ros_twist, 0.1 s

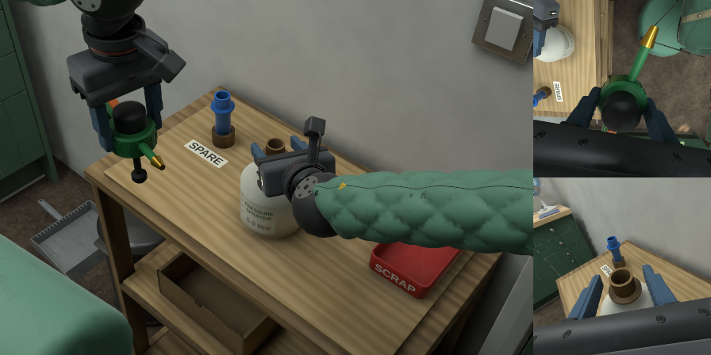R 638 128 183, 54 78 -31, 82 -57 0, 58. L 405 196 335, 0 0 -100, -98 22 0, 61. Camera 18 -301 847, 58 42 -70, 61 -79 3

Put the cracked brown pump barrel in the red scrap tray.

right_twist: {linear: {x: 0.006, y: 0.004, z: -0.006}, angular: {x: 0.00, y: 0.00, z: 0.00}}
right_gripper: {position: 0.018}
left_twist: {linear: {x: 0.000, y: 0.000, z: 0.000}, angular: {x: 0.00, y: 0.00, z: 0.00}}
left_gripper: {position: 0.051}
